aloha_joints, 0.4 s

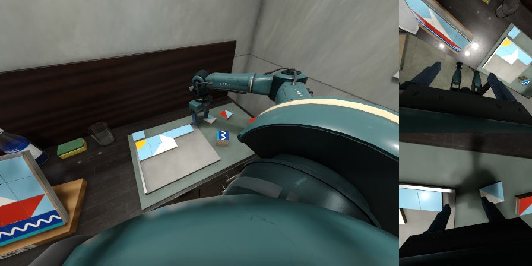R joints 70 69 -79 89 -97 82 17, 458 -435 54, 0 -1 -100, 3 -100 1, 72. L joints 122 27 -94 82 -63 105 -122, 462 122 375, 0 0 -100, 1 -100 0, 110. Torso joints 442. Base. Head -45 46. Camera 86 -57 501, 49 -49 -72, -70 -71 0
[2.130, 0.476, -1.633, 1.425, -1.096, 1.835, -2.137, 1.00, 1.220, 1.208, -1.379, 1.546, -1.696, 1.434, 0.301, 0.65, 0.442, 0.000, 0.000, 0.000, -0.779, 0.802]

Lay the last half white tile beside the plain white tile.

[2.130, 0.476, -1.633, 1.425, -1.097, 1.835, -2.138, 1.00, 1.205, 1.249, -1.361, 1.377, -1.666, 1.412, -0.031, 0.65, 0.442, 0.000, 0.000, 0.000, -0.779, 0.802]
